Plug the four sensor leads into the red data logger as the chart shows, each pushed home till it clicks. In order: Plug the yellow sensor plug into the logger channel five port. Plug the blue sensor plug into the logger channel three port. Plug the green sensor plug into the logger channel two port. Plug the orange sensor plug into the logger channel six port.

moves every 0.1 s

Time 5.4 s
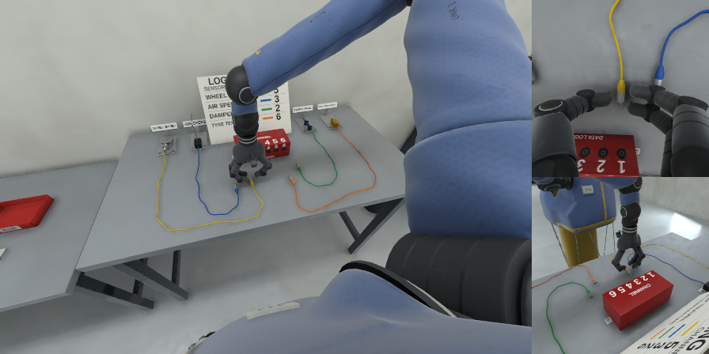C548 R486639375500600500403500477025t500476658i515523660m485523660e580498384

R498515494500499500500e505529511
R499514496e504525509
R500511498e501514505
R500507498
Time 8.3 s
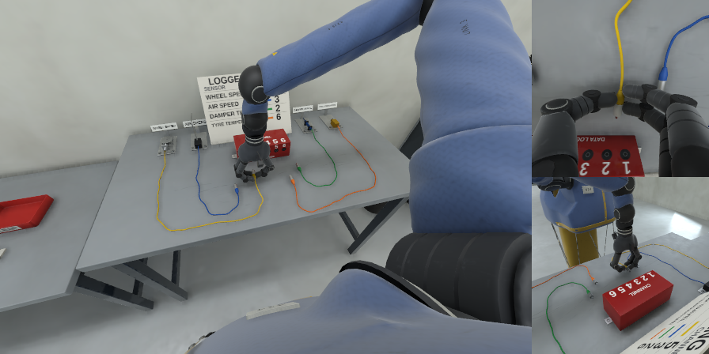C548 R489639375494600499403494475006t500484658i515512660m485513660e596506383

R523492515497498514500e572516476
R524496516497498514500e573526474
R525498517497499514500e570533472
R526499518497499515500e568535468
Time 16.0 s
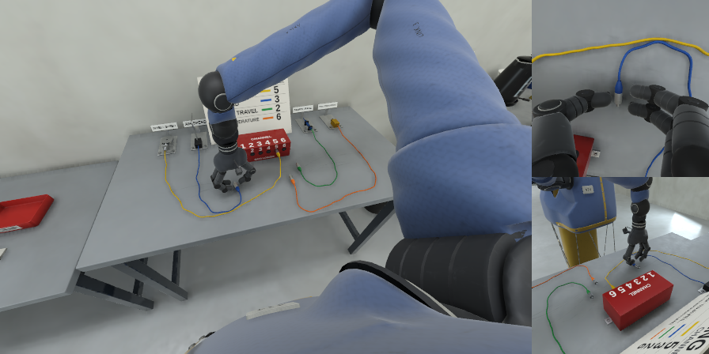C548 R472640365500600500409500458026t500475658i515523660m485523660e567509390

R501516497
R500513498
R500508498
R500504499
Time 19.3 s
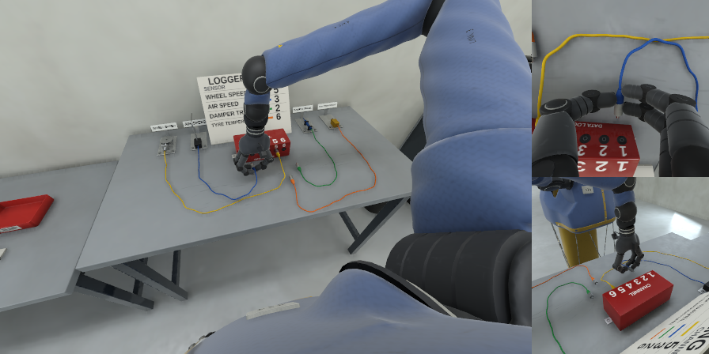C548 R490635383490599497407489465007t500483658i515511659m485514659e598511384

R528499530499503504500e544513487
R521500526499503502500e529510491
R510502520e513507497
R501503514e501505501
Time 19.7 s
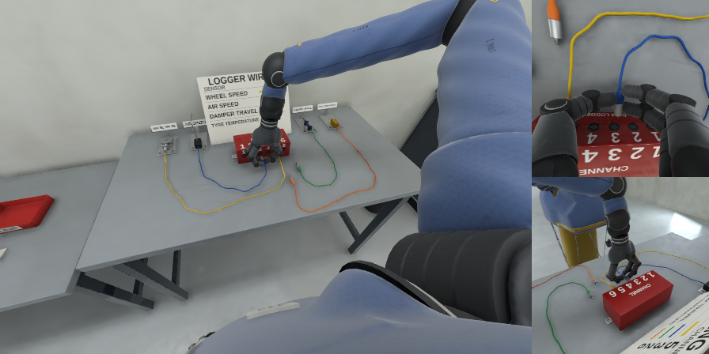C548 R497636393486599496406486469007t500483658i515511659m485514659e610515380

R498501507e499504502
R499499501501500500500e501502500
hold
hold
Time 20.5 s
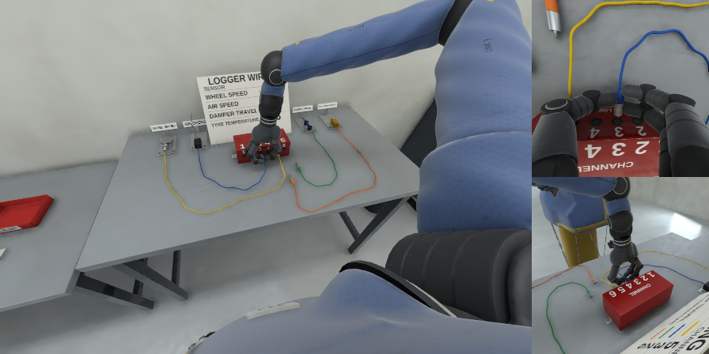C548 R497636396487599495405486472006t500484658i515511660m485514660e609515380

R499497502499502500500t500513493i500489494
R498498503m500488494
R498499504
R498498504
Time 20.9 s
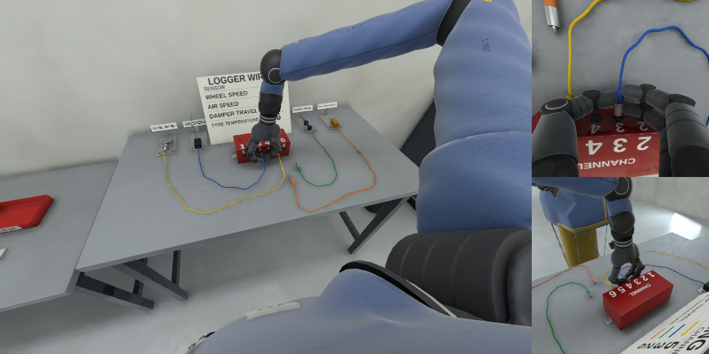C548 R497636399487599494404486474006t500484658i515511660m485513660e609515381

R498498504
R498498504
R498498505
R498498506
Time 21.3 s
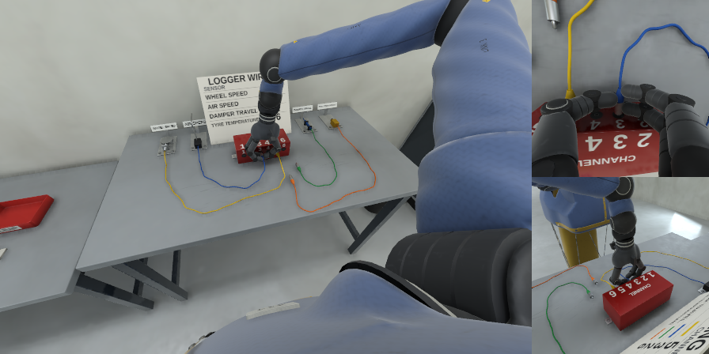C548 R496636400487599494404486474005t500484658i515510660m485513660e608516382

R498498506
R498498506
hold
hold
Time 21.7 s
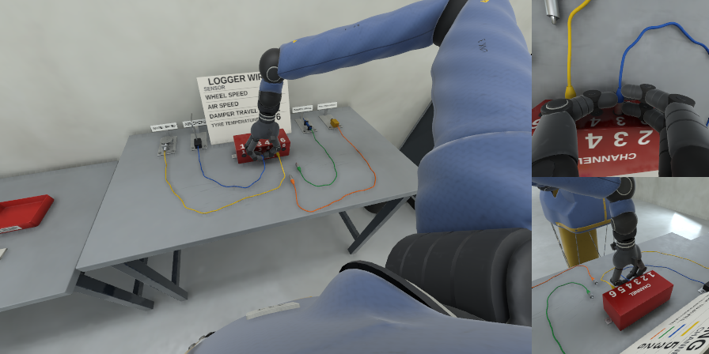C548 R496636402487599494405486474005t500484658i515510660m485513660e608516382

hold
R499498500
R499498498
R500498498
hold
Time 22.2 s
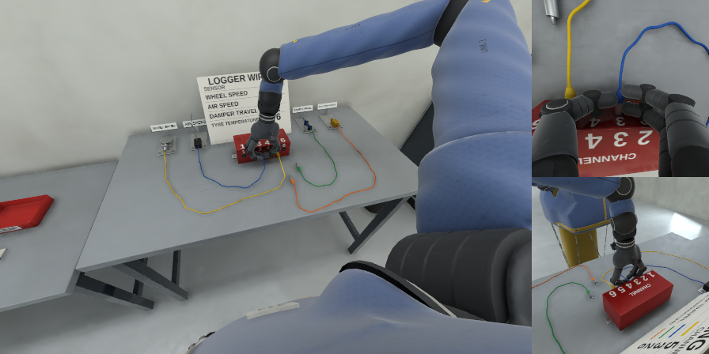C548 R496636401487599495404486474005t500485658i515510660m485513660e608516381

hold
Rt500513492i500489494
Rt500508495i500494496m500493496
Rt500499499i500505499m500503499
Rt500492501i500511500m500509500
Rt500491501i500512500m500510500
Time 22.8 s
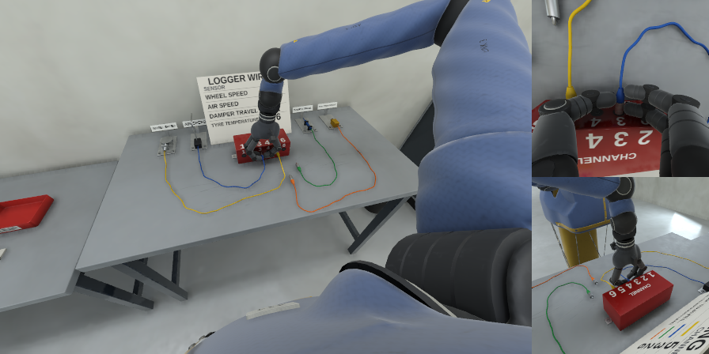C548 R496635401487599495404486474015t500480658i515517659m485518660e608516381

Rt500492501i500510501
Rt500497500i500504500m500503500
Ri500501500
R499498499
R500492499
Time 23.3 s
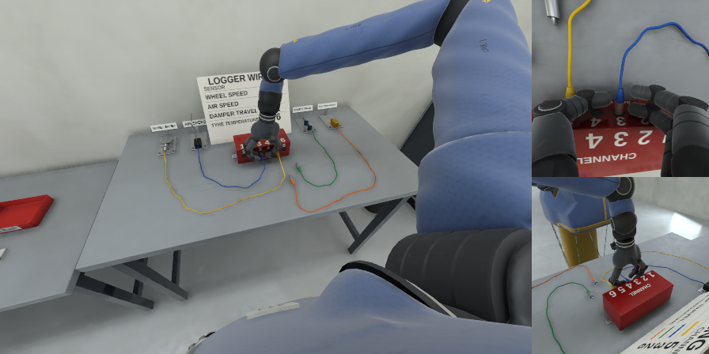C548 R496635401487599495404486474025t500475659i515523660m485523660e608516381

R503485499e503492496
R512482497500500498500
R523482495501501497500
R536488493502501496500
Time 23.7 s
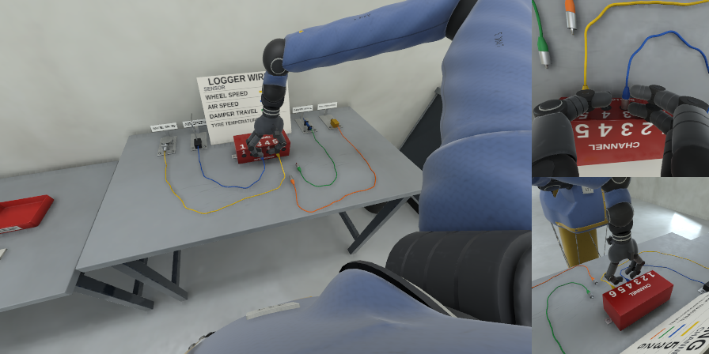C548 R500630400488599495404488474025t500475659i515523660m485523660e613512378

R544495491501501496500
R545502491501501496500e532504483
R544507490502501495500e529505484
R540510491502501495500e524509487
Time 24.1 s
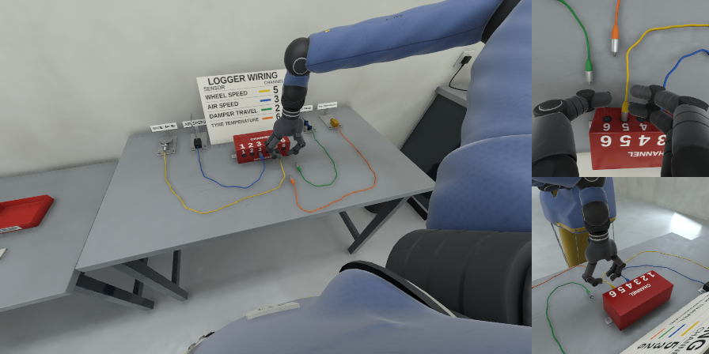C548 R521630397494600498403494476025t500475659i515523660m485523660e627513370

R536511492501501495500e522510489
R528510493501501496500e517509491
R519507495501501497500
R510503497
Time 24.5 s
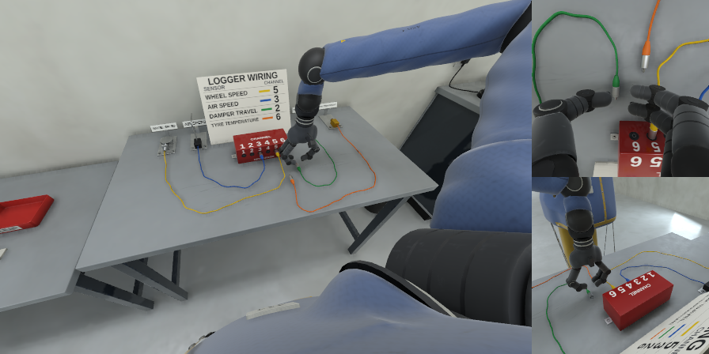C548 R535634395499600500403499477025t500475659i515523660m485523660e635517366

hold
hold
hold
R500506497
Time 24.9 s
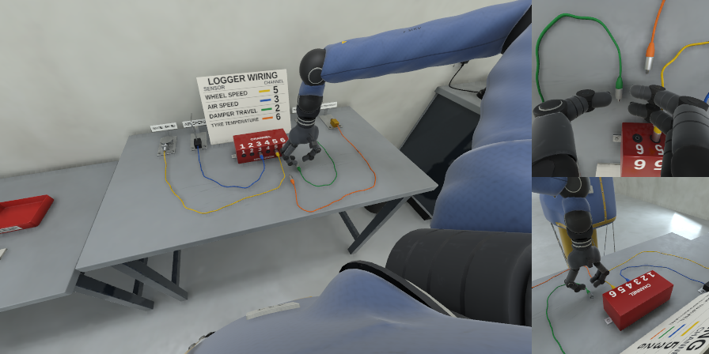C548 R536635395500600500403500477025t500475659i515523660m485523660e635517366

R501513495
R501517495
R500517496500499500500
R499515497e499507503
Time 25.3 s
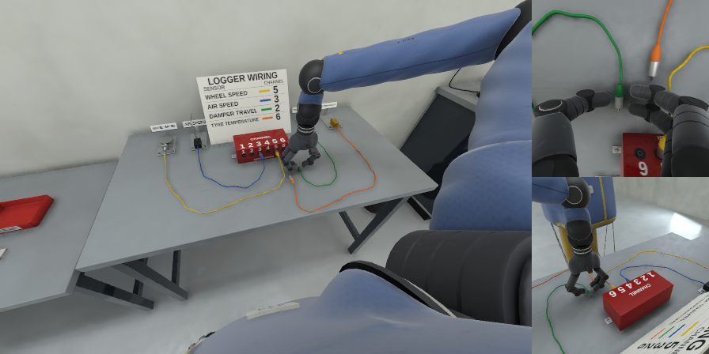C548 R536642393500600500403500477025t500475659i515523660m485523660e634520367

R499512497e499505502
R499508498
R500505499
hold
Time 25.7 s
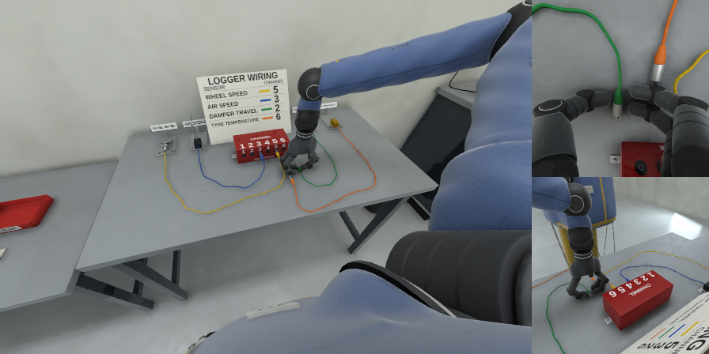C548 R536646393500600500403500476025t500476658i515523660m485523659e634521368

Ri500500501m500500501
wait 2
Rt500505501i500496501m500496501
hold
Ri500495500m500496500
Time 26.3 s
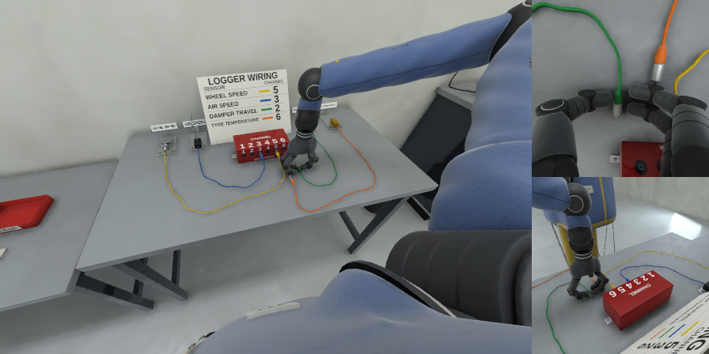C548 R536646393500600500403500476021t500478658i515521660m485521660e634522368

Rt500503500i500495500m500495500
Ri500495500
Rt500503501i500496501m500496501
R500502498i500496501m500496501
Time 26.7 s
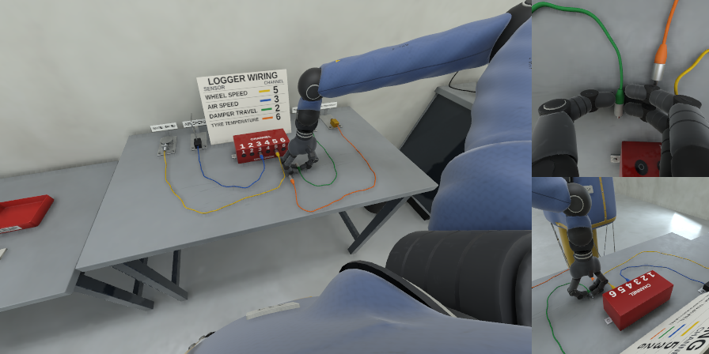C548 R536646393500600500403500476012t500481658i515515660m485516659e634521368

Rt500503501i500496501m500496501
Rt500498500i500495500m500500501
Rt500499500i500499500m500499500
Rt500503499i500498499m500498499
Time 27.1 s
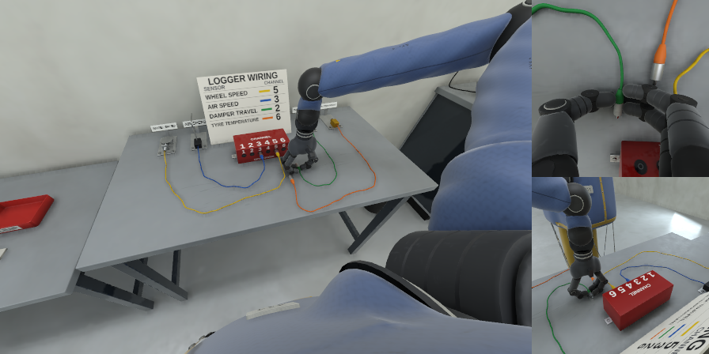C548 R536646393499600500403499476010t500481658i515512660m485514660e634522368

Rt500507497i500497498m500496498
Rt500509496i500495497m500494497
hold
R501500498i500494498m500493498
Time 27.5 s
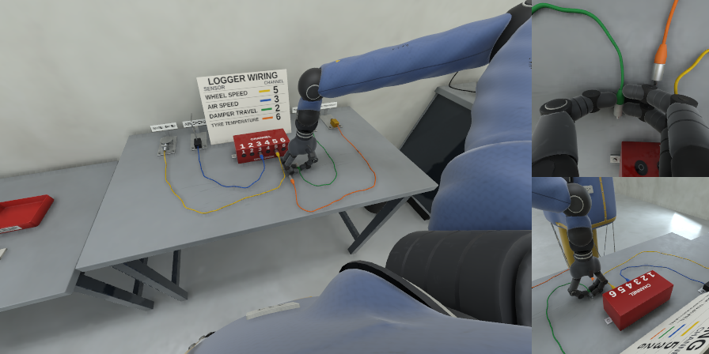C548 R536646393500600500403499476007t500484657i515512659m485514659e634522368

R501496498
R499491498
R496486498
R492479498501500498500
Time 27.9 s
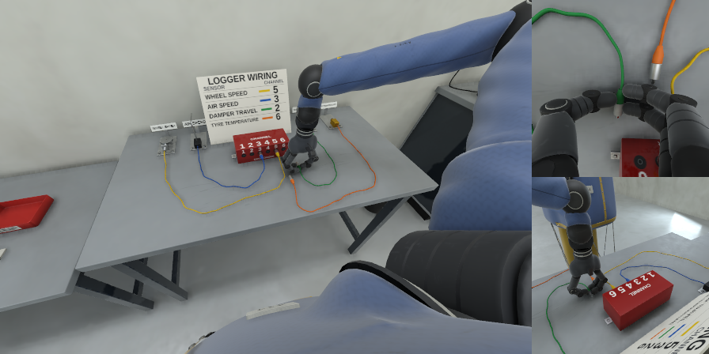C548 R536644393500600500403500476007t500484658i515512660m485514660e634520367

R487471498501499495500e479479508
R480470498502499492500e464476516
R470474498502498490500t500508496i500493497m500493497e448478524
R463482497502498489500
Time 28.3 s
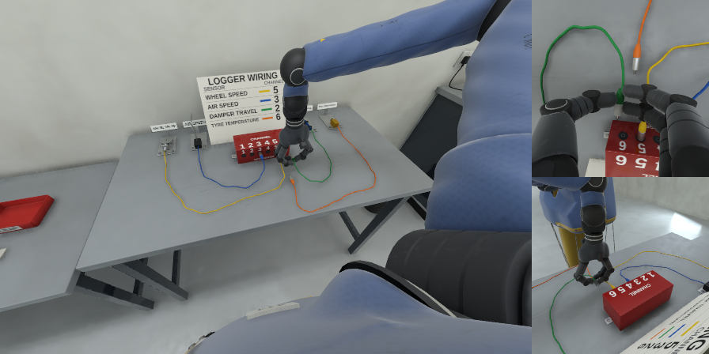C548 R527632392510599503404510475007t500484658i515512660m485514660e618511374

R460490497502498489500
R460495496502498489500
R461498496502498489500e424487519
R460498496502498489500e423488514
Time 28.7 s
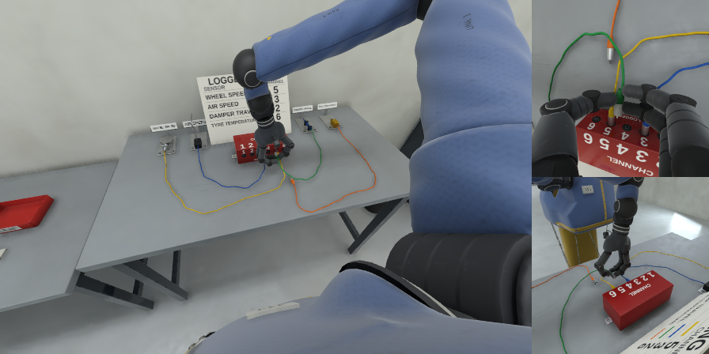C548 R510630391526596506408527472007t500484658i515512660m485514660e586503384

R460498496502498490500e424489509
R461498496503498490500e425486503
R464499497502498491500e427487498
R472506500501499494500e443490495
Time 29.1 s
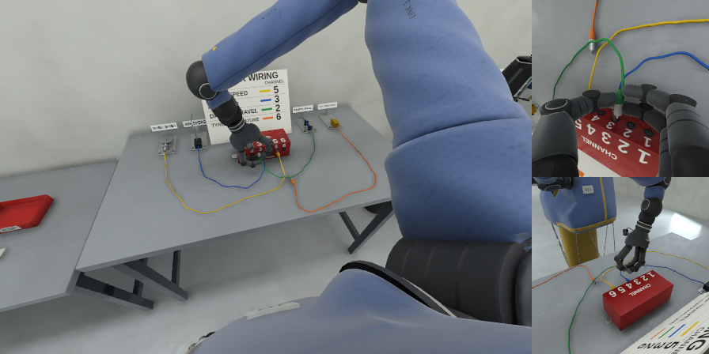C548 R496629390539592510413540471007t500484658i515512660m485514660e553496386

R482514504501499498500e460492494
R493515506e478496496
R501511505e492499499
R503505502e498500500
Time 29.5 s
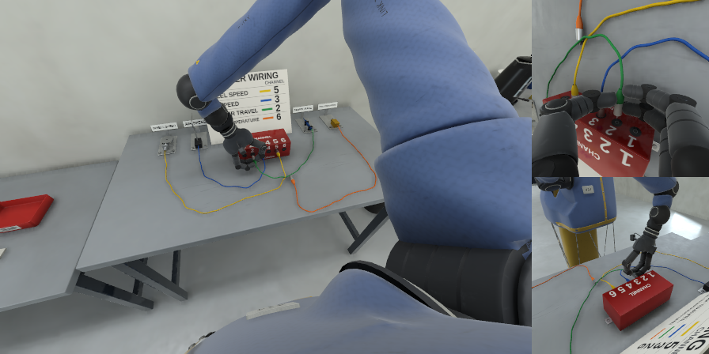C548 R490635392543590511415544470007t500484658i515512660m485514660e541493384

Re500502501
hold
hold
hold
hold
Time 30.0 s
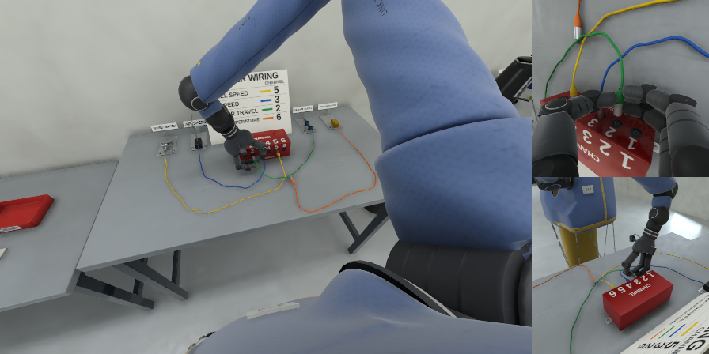C548 R491636393542590511415543470007t500484658i515512660m485514660e541493384

R500499499
R501499499
hold
hold
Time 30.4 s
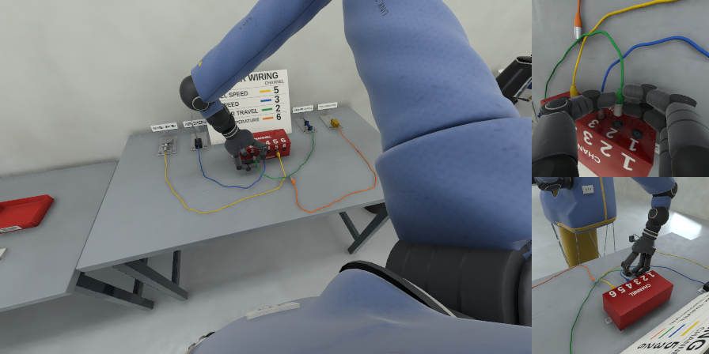C548 R491637393542590511415543470007t500484658i515512660m485514660e541493384

hold
R498499501500501499500t500510495i500492496m500491496e494500499
R496499503500502499500t500513493i500489494m500489494e490496497
R495498503499503500500m500488494e489495496
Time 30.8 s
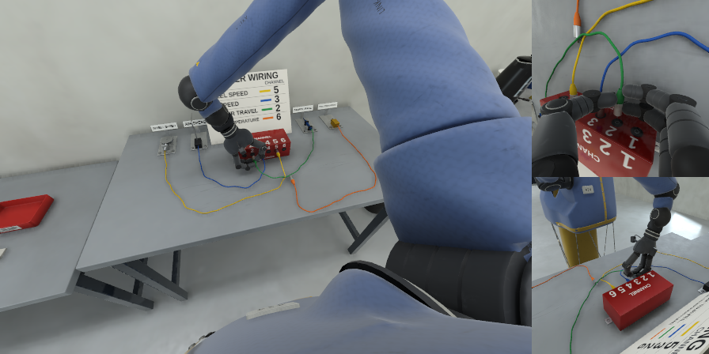C548 R490637394543590509415544472006t500484658i515511660m485513660e539492383

R496498503t500513493e491495496
R498499503500501500500e494498498
R498498504
R499498504
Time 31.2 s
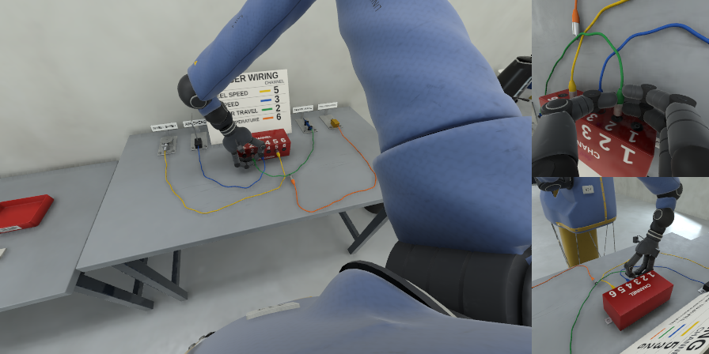C548 R489636396543590508414544473006t500484658i515511660m485513660e536489381

R499498504
R498498504
R498498504
R498498506
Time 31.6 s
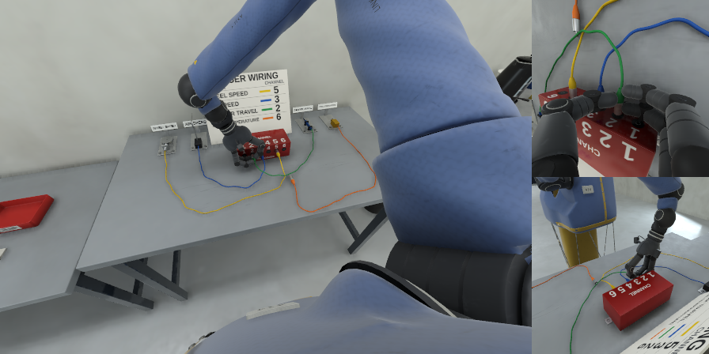C548 R489636398543590508414544473005t500485658i515511660m485513660e536490382

R497498507
R497498507
R498499505
R498498504
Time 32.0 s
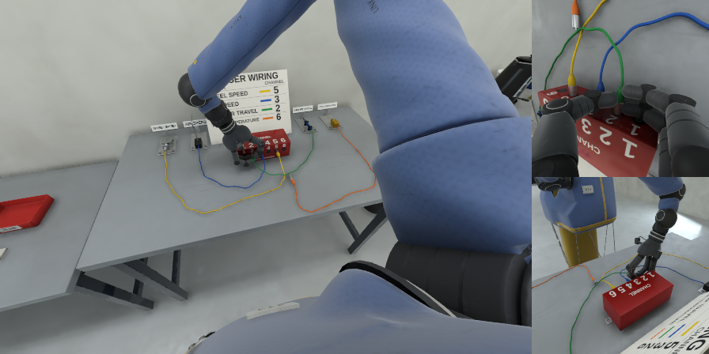C548 R488637399543590508414544473005t500485658i515511660m485513660e535490382

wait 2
R499498501
R500498498
hold
R499498498
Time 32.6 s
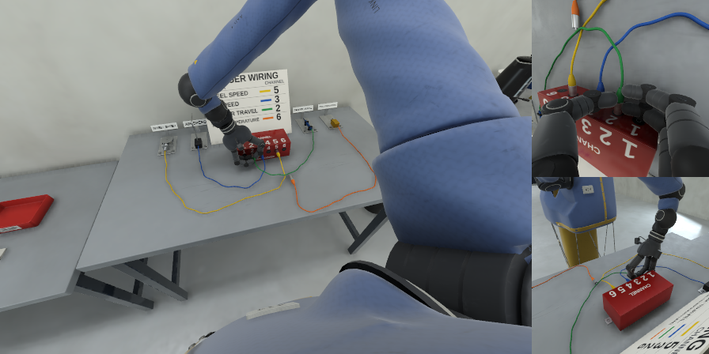C548 R488637399543590508414544473005t500485658i515511660m485513660e536490382

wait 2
Rt500514492i500489494m500488494
hold
Rt500512493i500491495m500490495
Rt500504497i500499498m500498497
Rt500494500i500509500m500507500
Rt500491501i500511500m500510500
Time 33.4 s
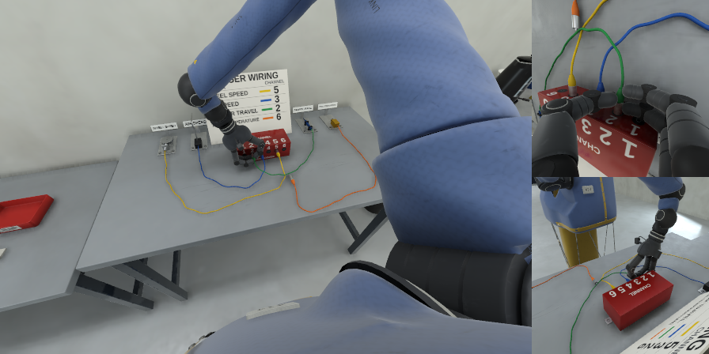C548 R488636399543590508414544473008t500484658i515513659m485514660e536490382

Rt500490501i500512501m500510501
Rt500495500i500506500m500506500
Ri500502500m500502500
hold
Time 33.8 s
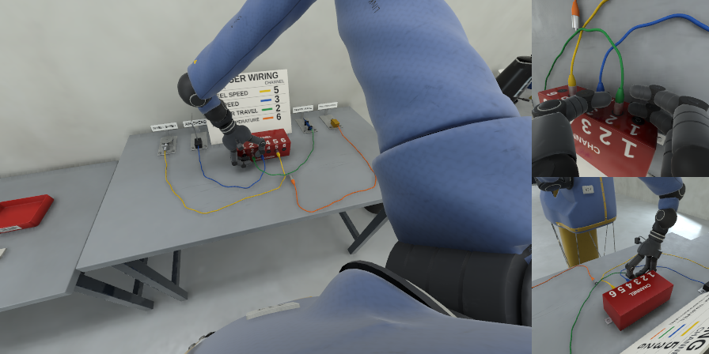C548 R488636399543590508414544473026t500475658i515523660m485523660e536490382

R499495498
R496490498
R498485495499500502500
R507482489499499505500
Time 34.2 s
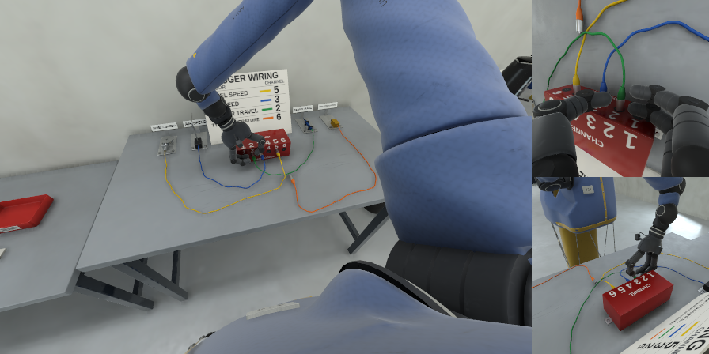C548 R488632397541591508413541472026t500475658i515523660m485523660e538488381

R520484484498498508500e549487497
R533489480497497510500
R539495479497497511500
R539498479497498511500
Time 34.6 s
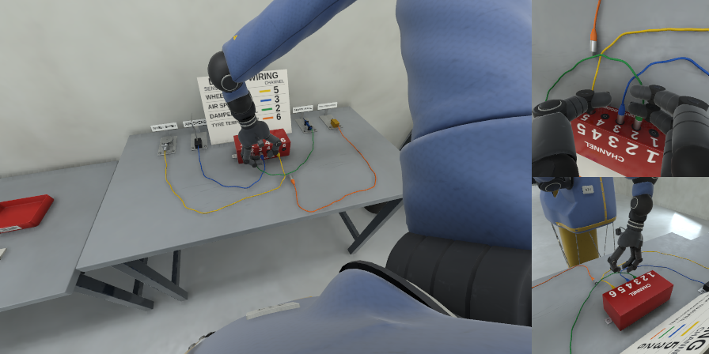C548 R500628390528596507410529468026t500475658i515523660m485523660e566484379

R537501480497498511500e577508491
R535505480497497511500
R534508480497497510500
R533510482497498510500
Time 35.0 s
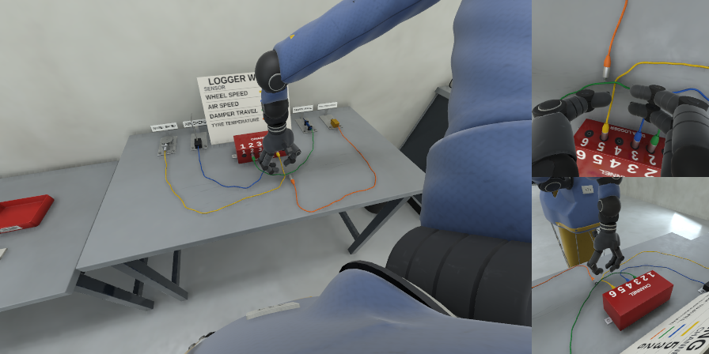C548 R517631381510599503408510463026t500475658i515523660m485523660e598489374

R530510484497498509500
R523507486498498507500e558533486
R515504490498499505500e543532490
R506502495e523519495
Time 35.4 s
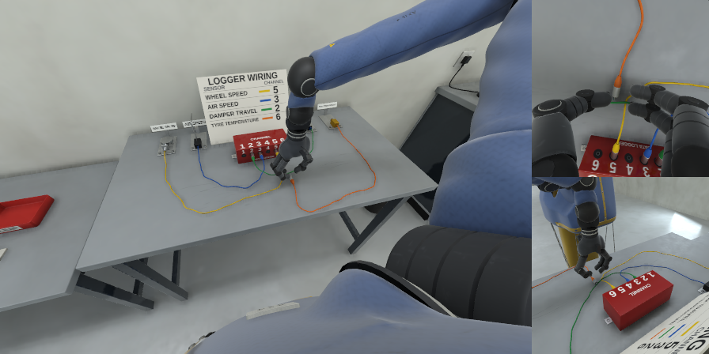C548 R526635376499600500408499461026t500475658i515523660m485523660e623502368

R501500498e507508499
hold
hold
R502506497e507515502
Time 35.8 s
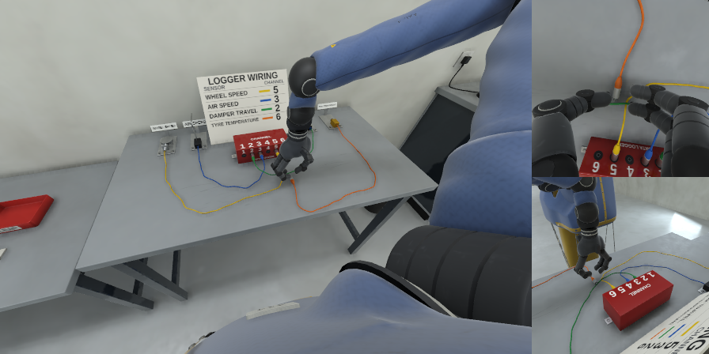C548 R526635376500600500408500461026t500475658i515523660m485523660e624503368

R503513495e510528505
R503517496e510533506
R502517497e508531506
R501516497e506523504
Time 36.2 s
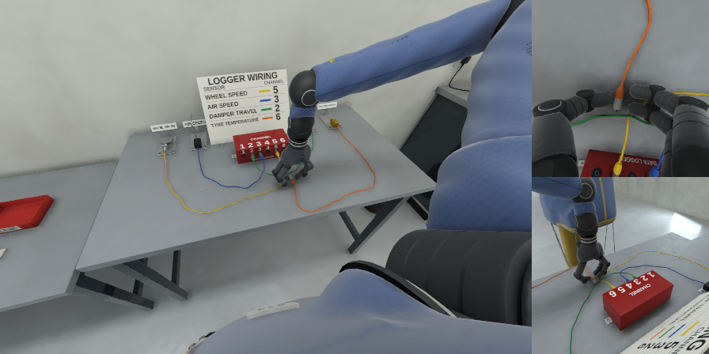C548 R528643375500600499408500461026t500475658i515523660m485523660e627515371

R500513498
R499508498
R499504498
R500502499
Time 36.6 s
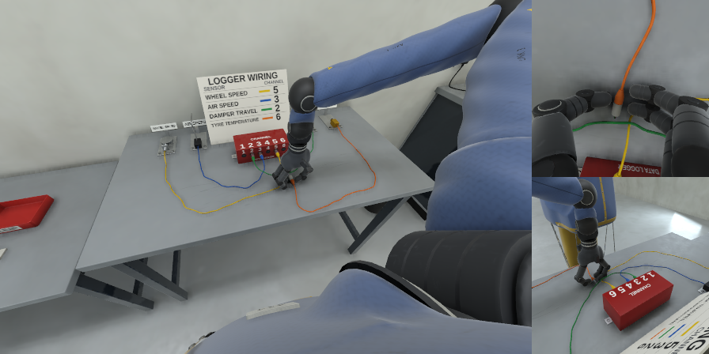C548 R528646375500600500408500461025t500475658i515522659m485523659e627518372

hold
Rt500501501
Ri500501501
Rt500505501i500497501m500497501
Ri500496501m500496501
hold
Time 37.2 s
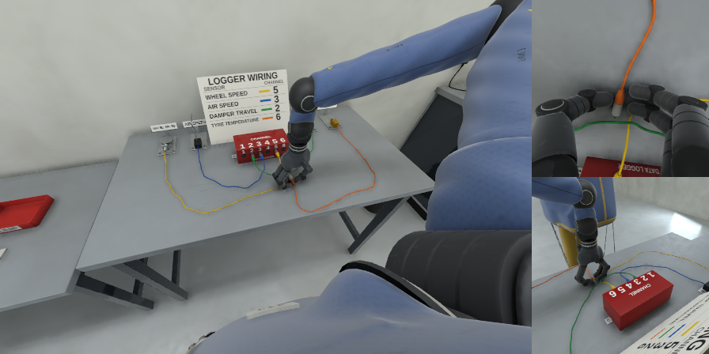C548 R528646375500600500408500461020t500479658i515521660m485521660e627518372

Rt500503500i500495500m500495500
Rt500503500i500495500m500495500
Ri500495500
Rt500503501i500496501m500496501
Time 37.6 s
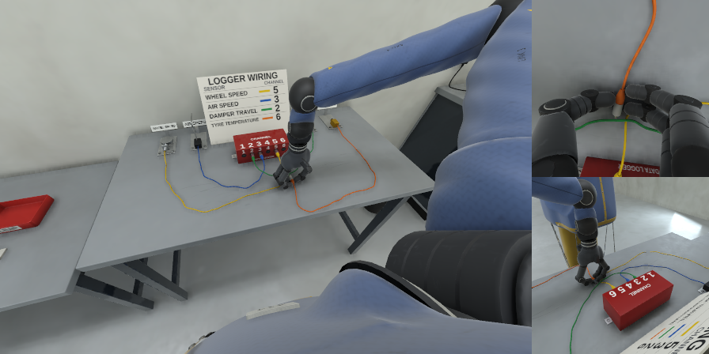C548 R528646375500600500408500461013t500481658i515517659m485517659e627518372

Rt500503501i500496501m500496501
Rt500500501i500496501m500496501
Rt500499500i500499500m500499500
Rt500503498i500497498m500497498
